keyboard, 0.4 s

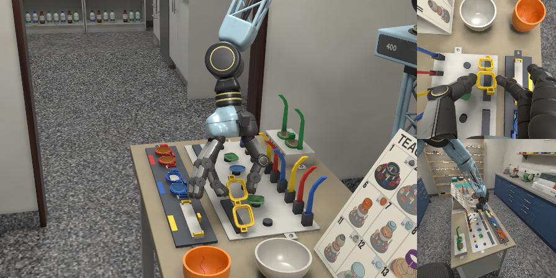R 78 550 980, 12 88 -46, -97 0 -24, 37, tips 0 -32 176, 30 95 176, 0 29 178, -30 95 176. Base. Camera 630, 1 41 91, 100 -3 0

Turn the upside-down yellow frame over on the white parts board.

> a3 f16 w9 i10 j3 x15
